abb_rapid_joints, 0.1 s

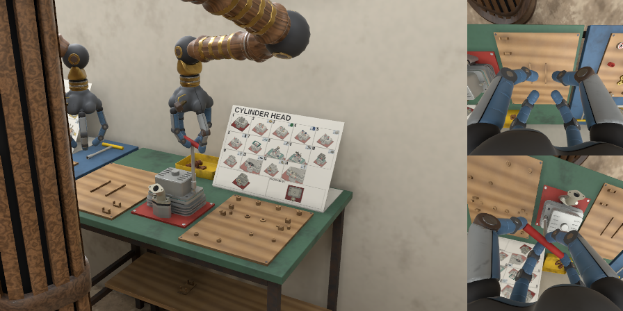R joints 2 64 -101 89 63 -80 13, 507 194 232, 1 0 -100, 18 98 0, 103, tips 0 -61 178, 14 0 178, 0 62 178, -13 0 178. L joints 103 83 -137 122 54 -56 9, 309 525 189, 0 0 -100, -91 42 0, 46, tips 0 33 179, 33 0 179, 0 -33 179, -33 0 179. Torso joints 662. Base. Camera -441 -1088 807, 61 70 -36, 75 -66 0
T_ROB_R: MoveAbsJ [1.8,64.3,-101.2,89.2,63.3,-79.7,12.8], vmax, fine, tool0;
T_ROB_R: g_MoveTo 102.9;
T_ROB_R: Set_thumb [0.0,-61.0,177.8];
T_ROB_R: Set_index [14.5,-0.3,177.8];
T_ROB_R: Set_middle [0.1,61.6,177.9];
T_ROB_R: Set_ring [-13.1,-0.1,178.0];
T_ROB_L: MoveAbsJ [102.6,82.6,-137.3,121.6,53.8,-56.4,8.9], vmax, fine, tool0;
T_ROB_L: g_MoveTo 46.0;
T_ROB_L: Set_thumb [0.0,32.9,178.8];
T_ROB_L: Set_index [32.7,0.2,178.9];
T_ROB_L: Set_middle [0.1,-32.7,178.6];
T_ROB_L: Set_ring [-32.7,-0.1,179.0];
Set_torso [661.8];
Set_base [0.0,0.0,0.0];

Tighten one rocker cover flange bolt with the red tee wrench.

T_ROB_R: MoveAbsJ [1.1,66.9,-103.9,89.1,66.1,-76.7,-10.3], vmax, fine, tool0;
T_ROB_R: g_MoveTo 88.2;
T_ROB_R: Set_thumb [-1.0,-32.0,168.9];
T_ROB_R: Set_index [-18.7,-0.4,152.8];
T_ROB_R: Set_middle [0.9,19.5,164.0];
T_ROB_R: Set_ring [21.8,-0.1,151.9];
T_ROB_L: MoveAbsJ [102.6,82.5,-137.4,121.5,53.7,-56.3,8.9], vmax, fine, tool0;
T_ROB_L: g_MoveTo 46.3;
T_ROB_L: Set_index [33.2,0.1,178.9];
T_ROB_L: Set_middle [0.1,-33.0,178.7];
T_ROB_L: Set_ring [-33.1,-0.2,179.1];
Set_torso [663.0];
Set_base [-0.1,-0.1,0.0];
